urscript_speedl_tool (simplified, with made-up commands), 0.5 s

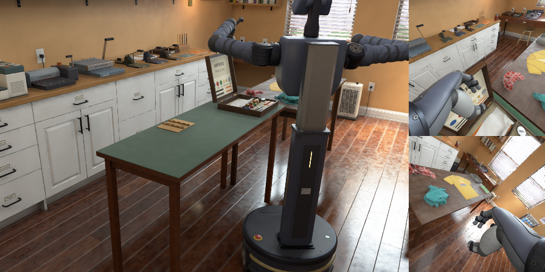R 888 407 2294, 2 98 18, 11 -18 98, 39, tips 15 20 124, 24 74 126, 7 74 125, -10 40 66, -21 39 59. L 204 350 2483, 44 87 21, 54 -7 -84, 35, tips 15 -23 124, 24 -72 125, 6 -72 125, -10 -40 66, -21 -39 59. Base. Camera 1510, 1 37 93, 100 -3 0

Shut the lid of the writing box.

right: speedl(in_tool([0.000, 0.000, 0.000, 0.00, 0.00, 0.00]), a=5)
right: rq_move(151)
right: set_thumb([0.000, 0.000, 0.000])
right: set_index([0.000, 0.000, 0.000])
right: set_middle([0.000, 0.000, 0.000])
right: set_ring([0.000, 0.000, 0.000])
right: set_little([0.000, 0.000, 0.000])
left: speedl(in_tool([-0.077, -0.091, -0.093, 0.03, 0.26, -0.14]), a=5)
left: rq_move(193)
left: set_thumb([-0.001, -0.011, -0.002])
left: set_index([0.000, 0.008, 0.000])
left: set_middle([0.000, 0.008, 0.000])
left: set_ring([0.001, 0.001, -0.002])
left: set_little([-0.001, 0.000, -0.002])
set_base([0.000, 0.000, 0.000])
